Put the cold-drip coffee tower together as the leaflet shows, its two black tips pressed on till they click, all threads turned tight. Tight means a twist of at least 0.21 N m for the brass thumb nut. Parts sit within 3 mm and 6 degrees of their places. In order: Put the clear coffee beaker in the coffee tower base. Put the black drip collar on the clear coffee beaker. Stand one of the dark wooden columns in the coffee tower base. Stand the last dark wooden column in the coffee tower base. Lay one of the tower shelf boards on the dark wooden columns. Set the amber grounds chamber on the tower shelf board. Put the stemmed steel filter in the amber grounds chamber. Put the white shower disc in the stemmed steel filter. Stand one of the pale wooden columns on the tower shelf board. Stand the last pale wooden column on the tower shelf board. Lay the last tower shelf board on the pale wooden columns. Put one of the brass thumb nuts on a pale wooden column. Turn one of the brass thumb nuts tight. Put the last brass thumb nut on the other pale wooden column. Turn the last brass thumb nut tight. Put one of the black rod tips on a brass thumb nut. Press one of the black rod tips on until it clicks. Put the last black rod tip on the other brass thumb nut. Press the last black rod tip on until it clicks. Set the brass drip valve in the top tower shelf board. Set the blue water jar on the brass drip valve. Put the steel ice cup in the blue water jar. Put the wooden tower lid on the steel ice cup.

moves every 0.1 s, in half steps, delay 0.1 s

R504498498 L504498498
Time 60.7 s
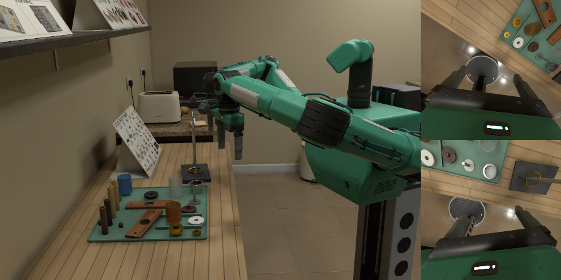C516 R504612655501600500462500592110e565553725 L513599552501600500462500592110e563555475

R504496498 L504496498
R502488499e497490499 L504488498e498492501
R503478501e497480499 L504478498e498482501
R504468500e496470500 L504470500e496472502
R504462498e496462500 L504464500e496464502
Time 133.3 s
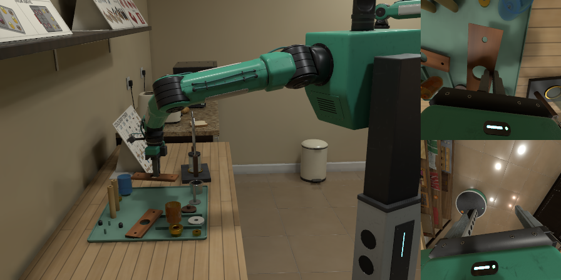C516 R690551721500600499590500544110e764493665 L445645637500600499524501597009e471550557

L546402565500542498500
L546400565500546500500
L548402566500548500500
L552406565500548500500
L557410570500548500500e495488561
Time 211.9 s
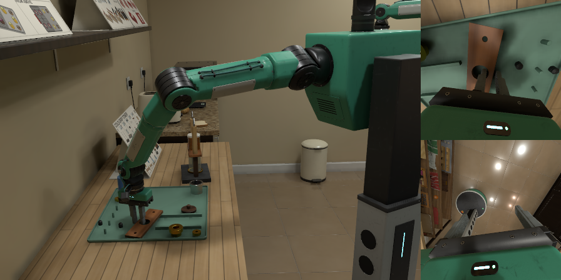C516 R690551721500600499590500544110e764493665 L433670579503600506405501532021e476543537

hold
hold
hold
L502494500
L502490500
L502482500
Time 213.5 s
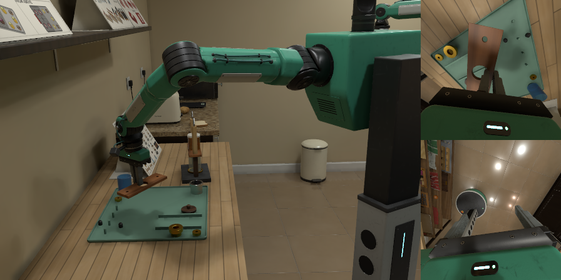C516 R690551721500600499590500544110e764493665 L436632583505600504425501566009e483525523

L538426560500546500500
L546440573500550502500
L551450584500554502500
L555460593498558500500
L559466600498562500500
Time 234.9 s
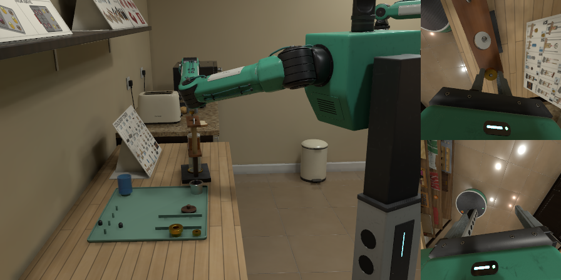C516 R690552721500600499590500544110e764494665 L477603718500600500407500537029e485562626

L501502498
L501502498
L501502498
L501504498
hold
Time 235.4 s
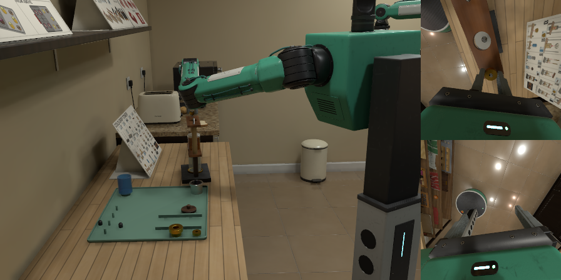C516 R690552721500600499590500544110e764494665 L477604718500600500407500537029e485562626

L501502498
hold
L501502498
L501502498
L501502498
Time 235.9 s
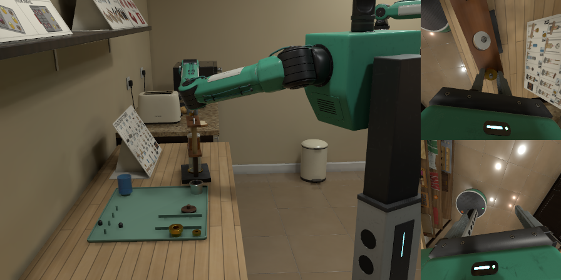C516 R690552721500600499590500544110e764494665 L477605718500600500407500537028e485563626

L501504498
hold
L501506498
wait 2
L502506500
L503506497
hold
L501506496
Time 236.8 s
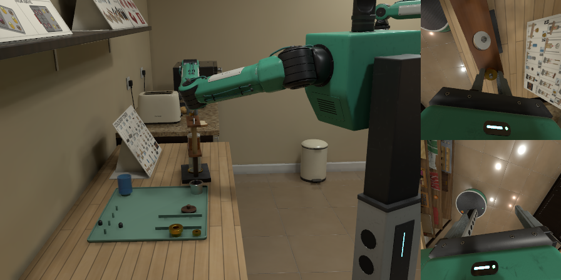C516 R690552721500600499590500544110e764494665 L477605718500600500407500536028e486563626

hold
L501504496
L499504496
L497506497
L500506498
L500506500
L498506500
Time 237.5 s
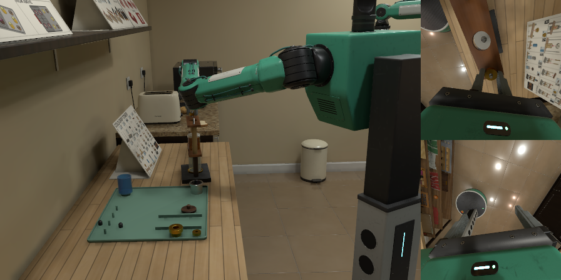C516 R690552721500600499590500544110e764494665 L477605718500600500407500537028e486563626

L500506500
L502506501
hold
L504506499
L501504498500500498490
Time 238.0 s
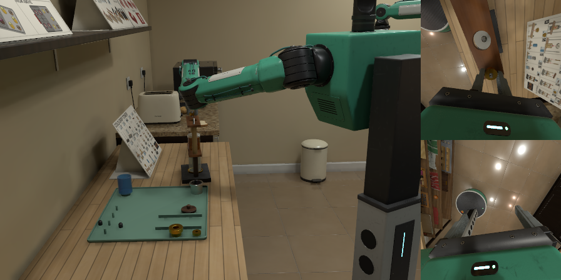C516 R690552721500600499590500544110e764494665 L477605718500600500407500536027e486563627

hold
L501504498500500500500
hold
L499506496
L501506496
L502506493
L502506491
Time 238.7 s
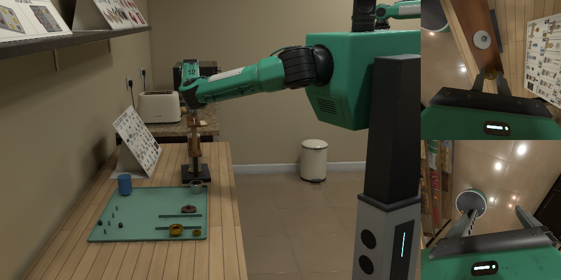C516 R690552721500600499590500544110e764494665 L477605718500600500407500537027e486563627

L501506489
L501506487
L502506485
L500504484
L499506488
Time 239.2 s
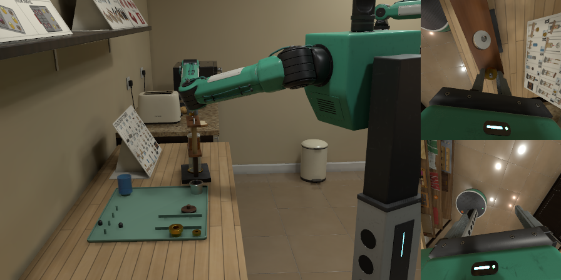C516 R690552722500600499590500544110e764494664 L477605718500600500407500537027e485563625

L496506493
L495506495
L495506495
L496506493
L496508493
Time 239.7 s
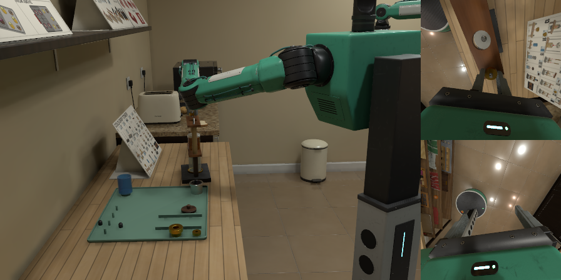C516 R690552721500600499590500544110e764494664 L477605718500600500407500537027e486563626

hold
L497510495
L497508495
L497508497
hold
L497506497
L499506496
hold
L497506497
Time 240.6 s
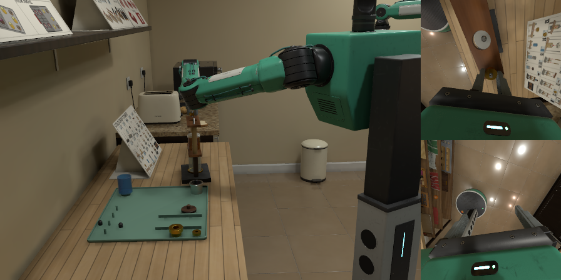C516 R690552721500600499590500544110e764494665 L477605718500600500407500537027e486563627

L495506497
hold
L494506500
L492506502
L490506502
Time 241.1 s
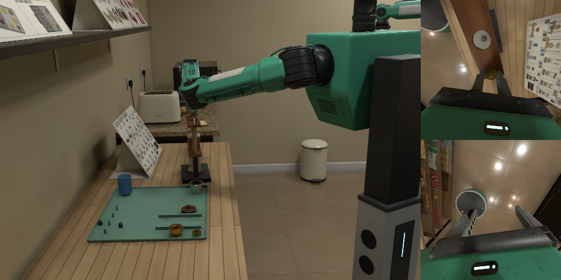C516 R690552721500600499590500544110e764494665 L477605718500600500407500537027e486563627

L490508502
L491508504
L498500499500500500500
hold
L495500495
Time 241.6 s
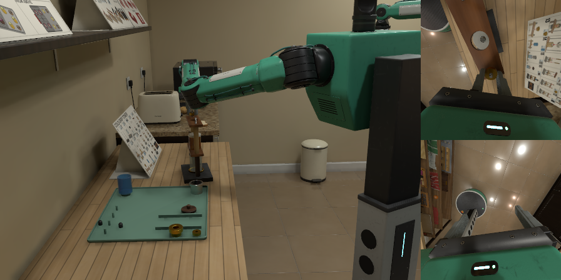C516 R690552722500600499590500544110e764494665 L477605719500600500407501537027e487563628

hold
hold
L495500495500546500500
L495500495500594500500
L495500495500610500500
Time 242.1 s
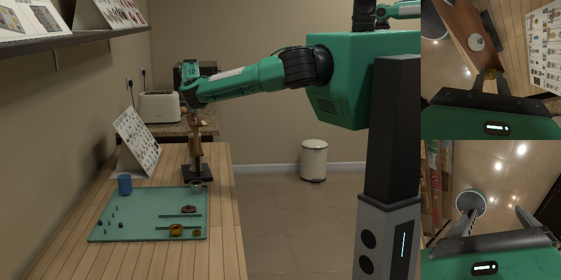C516 R690552721500600499590500544110e764494665 L477605719501600500418501558027e486563627

L495500495500612500500e496484501
L493500496500614500500
L493500496500612500500
L493500498500612500500
L493500498500612502500e497484503
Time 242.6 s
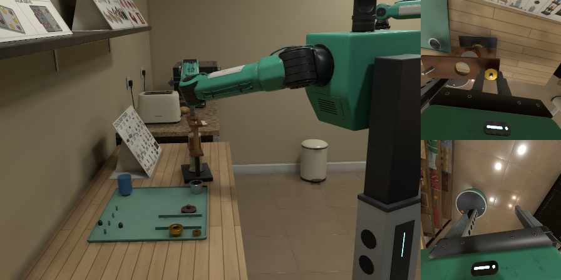C516 R690552721500600499590500544110e764494665 L478605719501600499510501599027e485560627

L493500498500612502500
L491500498500612500500
L492500500502612500500
L494500500502614501500e497484503
L494500500502612501500
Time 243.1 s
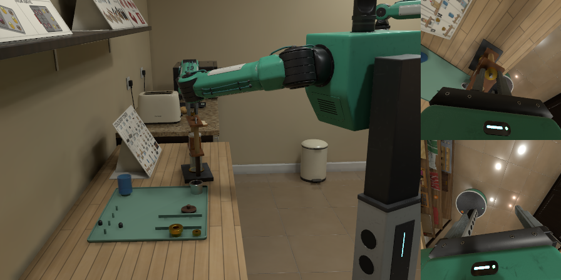C516 R690552721500600499590500544110e764494665 L477605718501600499592500540027e484557626

L494500500502612500500
L494500500502614500500
L494500500502612500500
L494500500502612500500e499488502
L496500499502612500500
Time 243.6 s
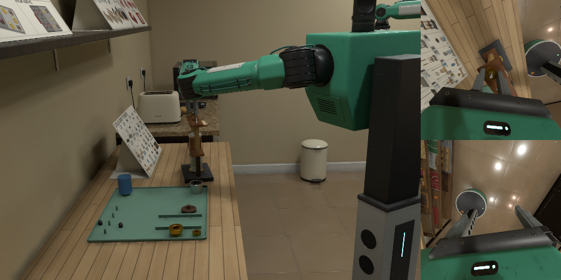C516 R690552721500600499590500544110e764494665 L477606718500600499580499440027e483555626

L496500499502612500500
L496500499502612500500
L498500499502612500500
L498500499502612500500e500490502
L497500497502612500500
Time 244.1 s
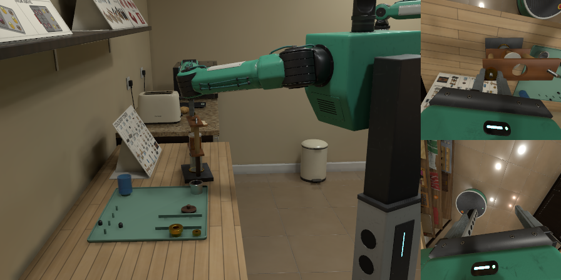C516 R690552721500600499590500544110e764494665 L477606719501600499486499401027e483553626

L497500497502612500500
L497500497502612500500
L497500497502604500514e500492502
L497500495502564500500
hold
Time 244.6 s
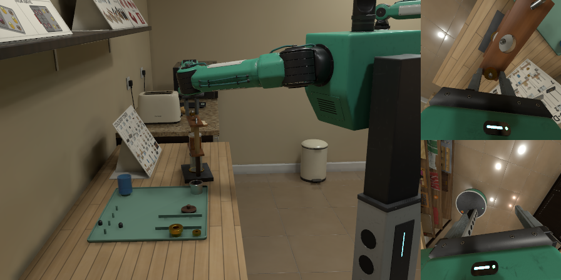C516 R690552721500600499590500544110e764494665 L477606719500600499410500457041e482550626

hold
L501498498500492500500
L501498498500452500500
L501498498500410500500
L501498496500390500500
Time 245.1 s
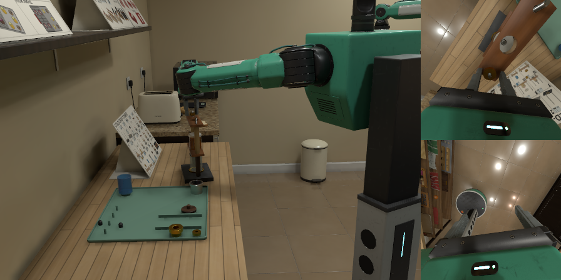C516 R690552721500600499590500544110e764494665 L477606719501600500420500439041e482551626

L499498496500388500500e503504505
L499498496500388500500
L500498498500386500500
L501498498500386500500
L501498498500388498500e506506507
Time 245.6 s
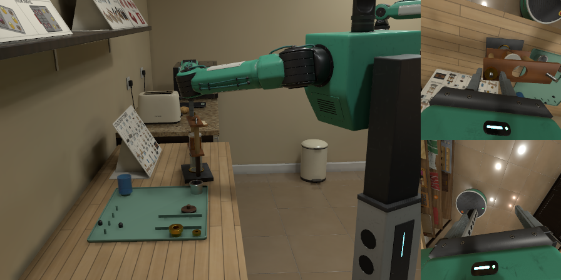C516 R690552721500600499590500544110e764494664 L477606719500600500515500401041e483553626

L499498496500388500500
L499498496500386500500
L501500498500386500500e504502507
L500500498500386500500
L499498496500386500500
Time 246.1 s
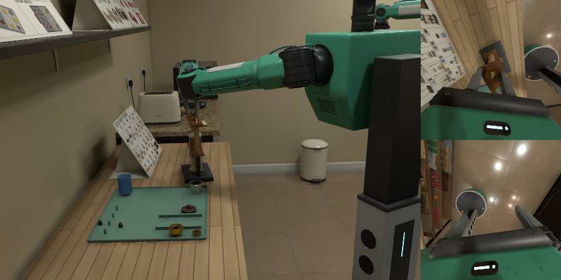C516 R690552721500600499590500544110e764494665 L477606719500600500594500466041e483554626

L501498496500388498500
L501498498500388498500
L500498498500386500500e506506507
L500498498500386500500
L501498498500388500500
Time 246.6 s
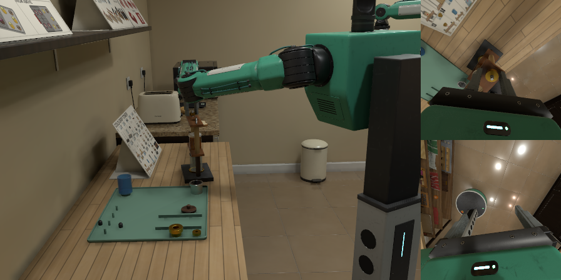C516 R690552721500600499590500544110e764494664 L476606719500600499575500567041e484557626

L501500496500388500500
L499498496500386500500e505508505
L500498498500386500500
L500498498500388500500
L501500496500388500500e505508505
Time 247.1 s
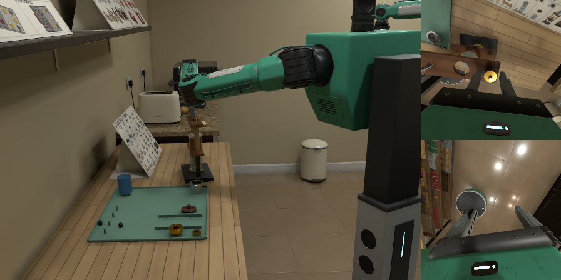C516 R690552721500600499590500544110e764494664 L477606719500600499478501597041e485560627

L501498496500386500500
L499498496500386500500
L499500496500394500479
L500500498500434500500
hold
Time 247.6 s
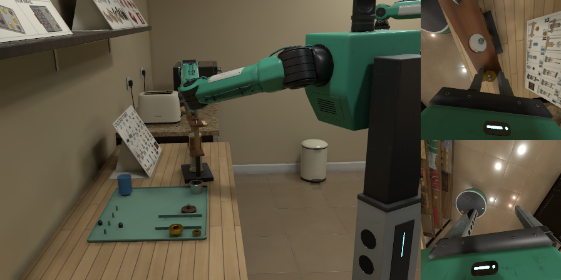C516 R690552721500600499590500544110e764494665 L477606719501600499406501533029e486563627

hold
hold
hold
L496496499502548500500
L496496499502596500500e494482501
L496496499502612501500
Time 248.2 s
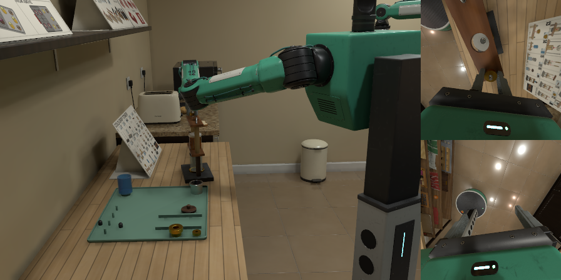C516 R690552721500600499590500544110e764494665 L477606719501600499409501542028e486564627

L494496500500614502500
L496496499500616502500
L496496499502616501500e496482501
L496496499502616500500
L495496497502616500500
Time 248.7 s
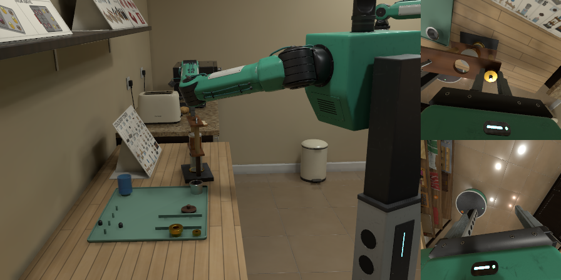C516 R690552721500600499590500544110e764494665 L477606719500600499492501600028e485560627

L495496497500616502500
L497496497500614502500e497482503
L497496497500614502500
L497496497500616502500
L497496495500616502500
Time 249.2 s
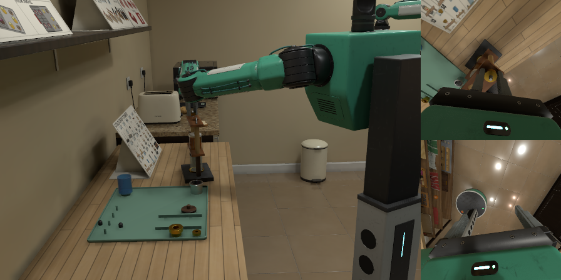C516 R690552722500600499590500544110e764494664 L477606720500600500584500555028e484556626

L495496495500616502500
L495496495500616502500e499486504
L495498497500616500490
L495498497500616500500
L495498497502616501500
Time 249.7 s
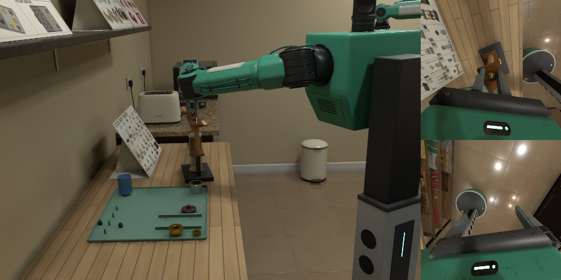C516 R690552721500600499590500544110e764494665 L477606719501600500588499452027e483554626

L495498497502616501500e498488500
L495498497500616502500
L495498497502616501500
L495498497502616501500
L493498498502614501500
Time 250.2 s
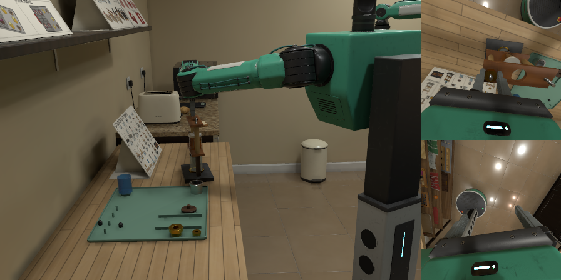C516 R690552721500600499590500544110e764494665 L478606719501600500500500400027e483553626

L493496498502616501500e499488502
L493496498502616501500
L493496498502608500514
L493496498502568500500
L496498499502526501500
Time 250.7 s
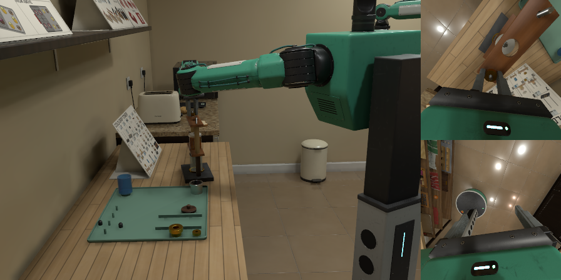C516 R690552721500600499590500544110e764494665 L477606719501600499413500451027e482551626

hold
L501498496500492500500
L501496496500452500500
L500498498500410500500e503500505
L500498500500392500500
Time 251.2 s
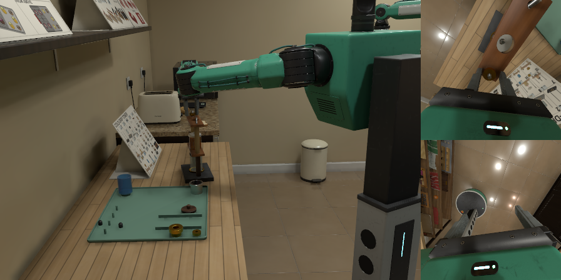C516 R690552721500600499590500544110e764494665 L477606719501600499415500447041e482551626

L500498498500388500500
L499498496500386500500
L499498496500386500500e504502507
L501498498500386500500
L501498498500386500500
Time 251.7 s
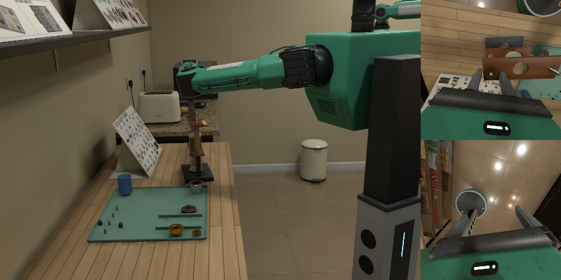C516 R690552721500600499590500544110e764494664 L477606719500600500505500400041e483552626

L501500498500386498500
L499500496500388500500e504504507
L499498496500388500500
L499496496500388500500
L500498498500386500500
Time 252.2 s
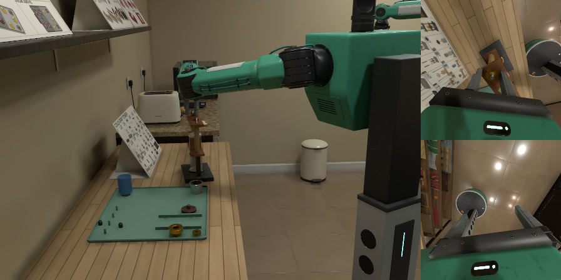C516 R690552721500600499590500544110e764494665 L477606719500600500590500456041e483554626

L500500498500386500500
L501500496500386498500e505508505
L501498498502388500500
L500498498500388500500
L501498496500386498500e506508507
